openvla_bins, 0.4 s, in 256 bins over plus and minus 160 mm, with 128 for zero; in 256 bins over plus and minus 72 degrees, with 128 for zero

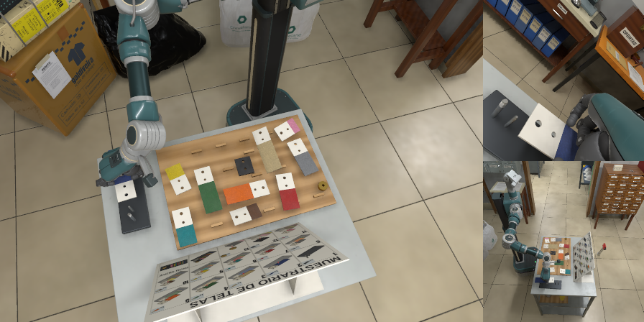R -329 56 913, -7 37 93, -94 28 -18, 28, tips 17 18 107, 16 77 108, 6 45 63, -10 42 56, -22 41 51. Base. Camera 946, 3 -43 -90

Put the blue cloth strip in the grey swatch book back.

127 127 126 129 129 131 33 128 128 128 128 128 128 128 128 128 128 128 128 128 128 128 128 128 128
